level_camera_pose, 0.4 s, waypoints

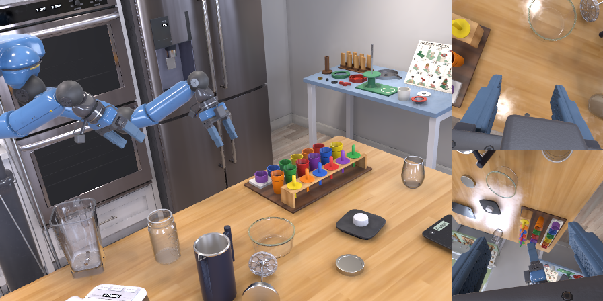R -352 588 1319, 58 79 20, -73 38 57, 94. L -78 719 1539, 34 89 -31, -68 0 -74, 62. Base. Camera 1049, -5 44 89, 99 11 0
R412647580558579520427538557094 L480680635534589469432500426062 B500500500

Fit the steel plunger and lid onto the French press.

L481680635 B481554453
